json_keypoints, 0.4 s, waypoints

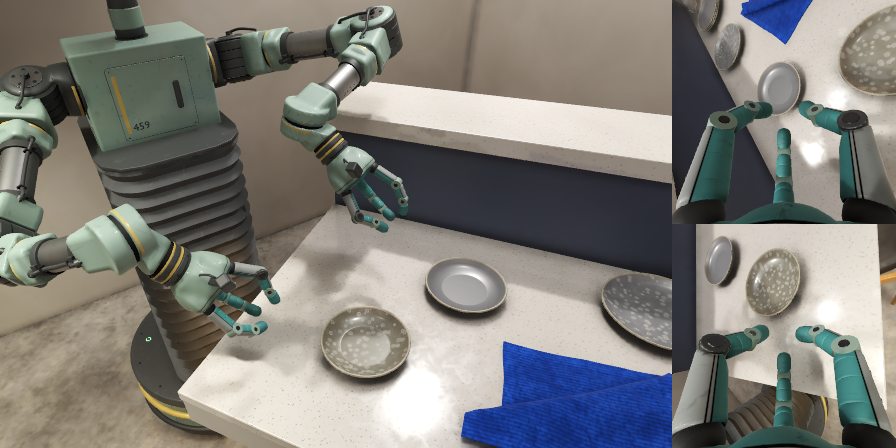R 631 -14 125, 25 63 -73, -4 -75 -66, 35, tips 0 -28 147, 21 12 147, -21 12 147. L 593 275 175, 61 38 -69, 30 -92 -24, 34, tips 0 28 147, 21 -12 147, -21 -12 147. Camera 1131 -165 653, -70 42 -58, 53 85 -3
{"right": {"points": [601.1, -89.8, 212.9, 632.1, 6.6, 142.8, 630.1, -34.5, 106.8], "thumb": [0.0, -28.0, 146.9], "index": [20.7, 12.0, 147.0], "middle": [-20.7, 12.0, 147.0]}, "left": {"points": [519.2, 229.4, 258.4, 601.0, 250.0, 168.8, 584.4, 300.2, 181.8], "thumb": [0.0, 27.9, 147.1], "index": [20.7, -12.0, 147.1], "middle": [-20.7, -11.9, 147.1]}}

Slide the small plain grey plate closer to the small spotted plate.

{"right": {"points": [642.8, -46.5, 145.5, 670.9, 49.1, 74.1, 660.7, 13.8, 40.3], "thumb": [0.0, -23.3, 146.5], "index": [19.7, 11.0, 147.0], "middle": [-19.7, 11.0, 147.0]}, "left": {"points": [596.9, 215.2, 142.1, 651.7, 269.4, 46.8, 622.7, 306.5, 64.4], "thumb": [0.0, 22.9, 146.8], "index": [19.7, -12.0, 146.1], "middle": [-19.7, -11.9, 146.1]}}
